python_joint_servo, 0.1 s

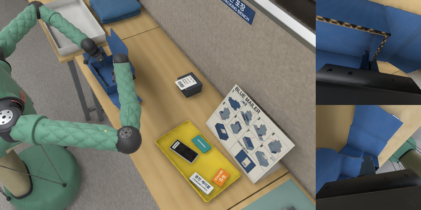R joints 96 43 -95 117 -81 79 -59, 664 -88 115, -6 15 -99, -75 -66 -6, 0. L joints 79 54 -88 128 -122 83 -102, 679 198 29, 40 2 -92, -4 100 0, 2. Torso joints 537. Base. Camera 285 -1200 1421, 30 53 -79, 87 -49 1
right.servo_j([1.681, 0.757, -1.664, 2.039, -1.415, 1.387, -1.027])
right.gripper.move(0.000)
left.servo_j([1.384, 0.951, -1.536, 2.230, -2.138, 1.446, -1.787])
left.gripper.move(0.002)
torso.move(0.537)
base.move(0.000, 0.000, 0.000)

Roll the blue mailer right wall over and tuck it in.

right.servo_j([1.689, 0.794, -1.678, 2.036, -1.421, 1.409, -1.225])
left.servo_j([1.374, 0.952, -1.545, 2.232, -2.159, 1.437, -1.783])
left.gripper.move(0.000)
